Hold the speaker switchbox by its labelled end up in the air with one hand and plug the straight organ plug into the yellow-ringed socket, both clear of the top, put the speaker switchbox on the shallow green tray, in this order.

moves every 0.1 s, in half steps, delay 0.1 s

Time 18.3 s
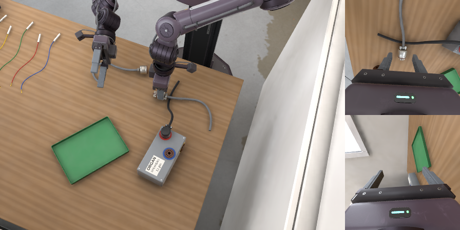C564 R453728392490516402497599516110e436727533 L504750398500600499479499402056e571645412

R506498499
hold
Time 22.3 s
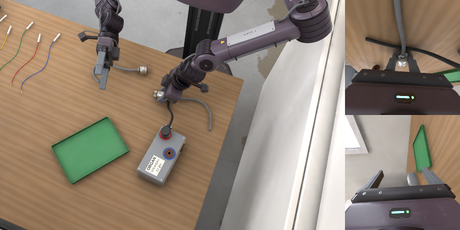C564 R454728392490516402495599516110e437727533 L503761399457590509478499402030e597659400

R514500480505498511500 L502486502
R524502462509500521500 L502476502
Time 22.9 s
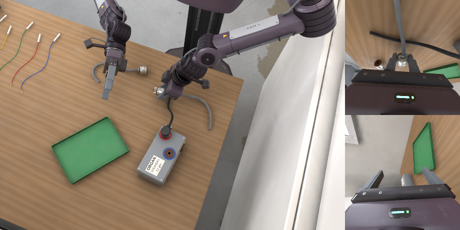C564 R462730376486526405470591529110e438737507 L503752398457590509478499402030e600652402

R554506422533492536500 L509436496500502498500e516472515
R553506427534492531500 L516442488497502497500e514470515
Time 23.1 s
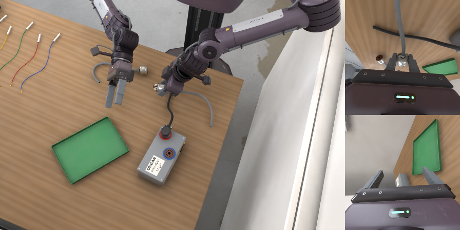C564 R468731367483535408456581539110e441739493 L504746398457590509478499402030e602649404

R550504429535492529500 L522450479495502497500e514470517
R547504436537490527500 L530460469493502495500
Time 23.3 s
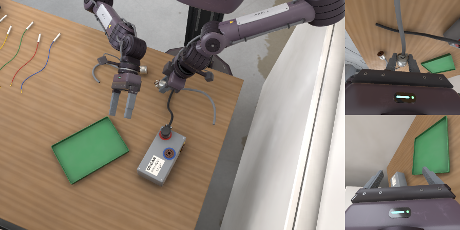C564 R473732359481545413446570548110e447739479 L505739396459591508477498403030e604645406

R546504440536490525500 L538468461490502492500
R545504445537488520500 L543476455490504490500
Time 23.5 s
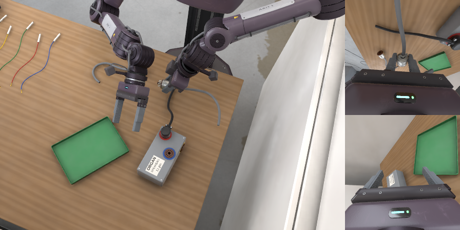C564 R478733352479555419438556555110e456739467 L509736392460592505477496403030e606643408

R542504450536486516500 L546482451488504490500
R541504454536486514500 L550484448488504490500
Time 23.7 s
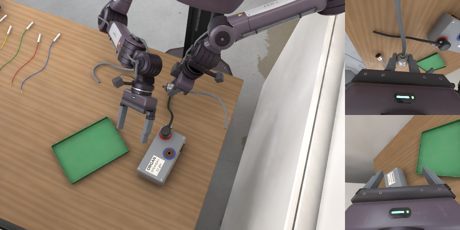C564 R483733345479565427432543559110e466736457 L514733387464593502475492404030e608641410

R540502458538484514500 L550482448488504490500
R538502461538482512500 L550482448487504489500e509498504
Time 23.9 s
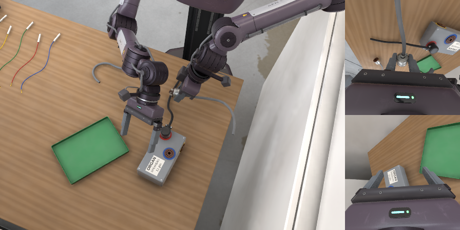C564 R486734341479571433428534560110e470734452 L518732382466594499473490404030e609640410

R537502463537480510500 L550482448487504489500e512506497
R534506468535480509500 L545486453488504490500e509508496
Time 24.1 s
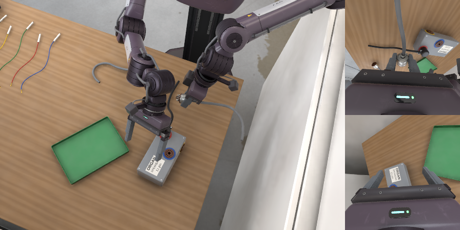C564 R491735335480582446421519558110e481722440 L525730374471595494471485405030e611640411

R531510473532480507500 L538486459488504492500e504504499
R522516481526482506500 L531488466490502492500e502506498
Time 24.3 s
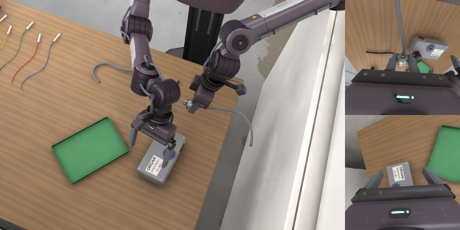C564 R495736331481588456416508553110e485713435 L529729369474596491469482407030e613640411

R516520488517488504500 L525488474492502494500e503510493
R505522495509494502500 L517492484e498508492
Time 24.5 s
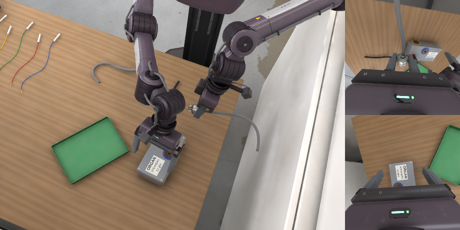C564 R498738329481591463412502548110e488706432 L533727365476596488468480408030e614641411

R500518500 L510496490497500497500e495504495
R497510505 L503498497
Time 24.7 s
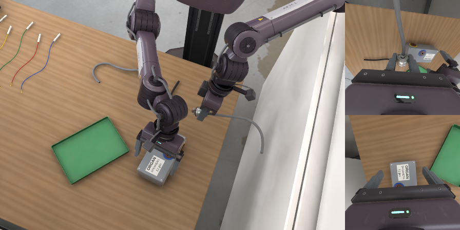C564 R499740328481592465412500547110e488705432 L534727363477596487467479408030e614641411

R497502505500500500500
hold
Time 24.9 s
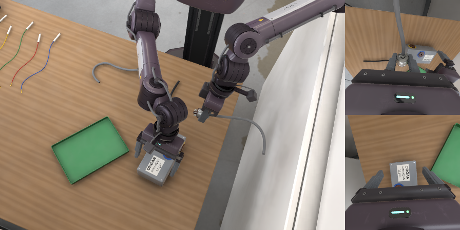C564 R498741328481592465412500547110e488705432 L535727363478596486467479408030e614641411

hold
hold
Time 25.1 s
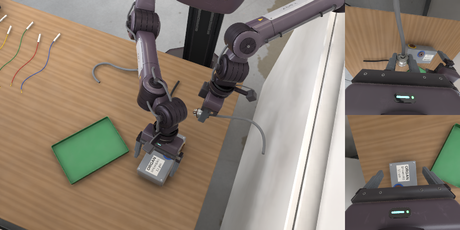C564 R498741328481592465411499547110e488705432 L535727363478596486467479408030e614641411

R499500504
R497500507 L497498503
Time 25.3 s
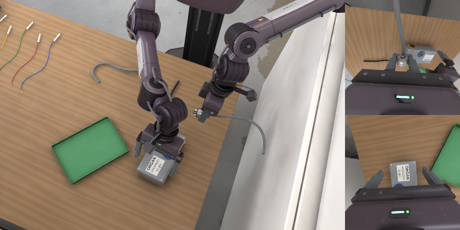C564 R499741328481592465411499547110e488705432 L535727363478596486467479408030e614641411

R495500507 L495498505
hold
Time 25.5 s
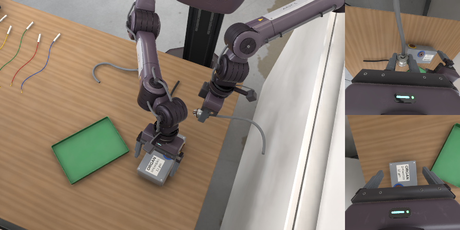C564 R498741328481592465412499547110e488706432 L534727363477596486467479408030e614641411

hold
hold
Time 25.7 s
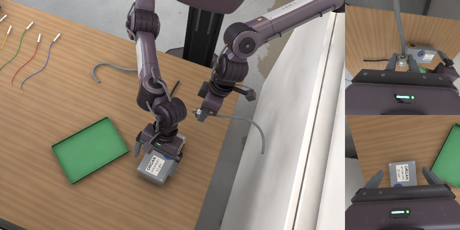C564 R498741328481592465412500547110e488706432 L534727363478596486467479408030e614641411

R499510504
R499524504500498498500
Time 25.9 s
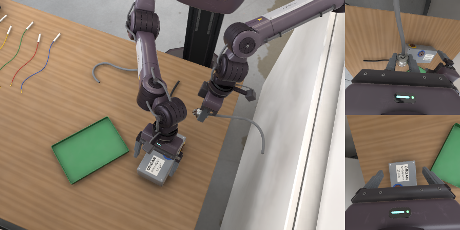C564 R498742328481592465411499547110e488706432 L534727363478596486467479408030e614641411

R497542505
R497554505
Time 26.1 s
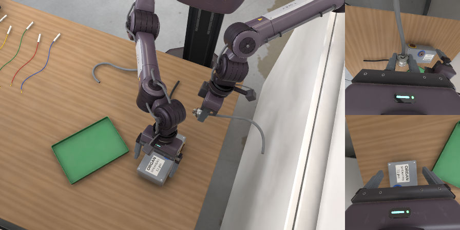C564 R498747328482592465411500546110e487707433 L534727363478596486467479408030e614641411

R497560505
R499554504
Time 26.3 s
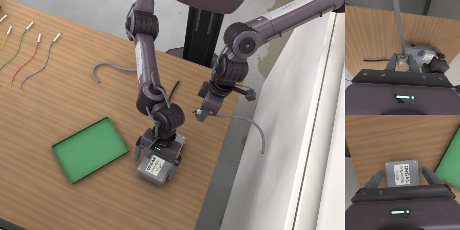C564 R498754328482592465411500546110e487709433 L534727363478596486467479408030e614641411

R499538504
R499524504
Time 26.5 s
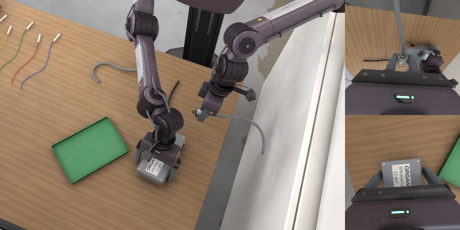C564 R498759328482592465411500546110e487710434 L534727363478596486467479408030e614641411

R499510504
R499502504
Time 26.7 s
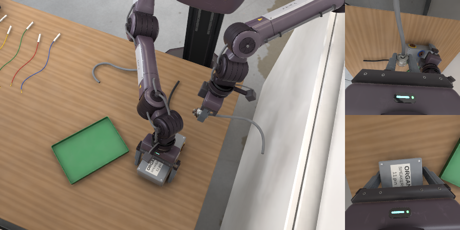C564 R498760328482592465411500546110e487710434 L534727363478596486467479408030e614641411

hold
hold
hold
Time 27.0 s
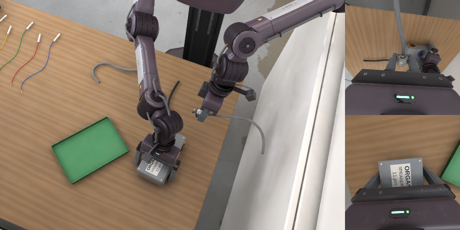C564 R498760328482592465411500546110e487710434 L534727363478596486467479408030e614641411

hold
R499496506
R499494506
hold
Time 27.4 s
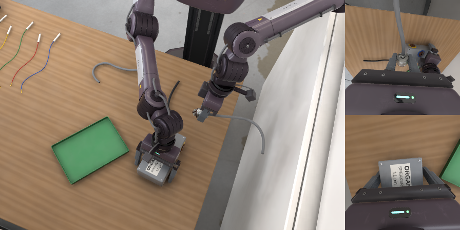C564 R498760328482592465411500546110e487711434 L534727363478596486467479408030e614641411

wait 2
R499498504500500500460
R499498504500500500460
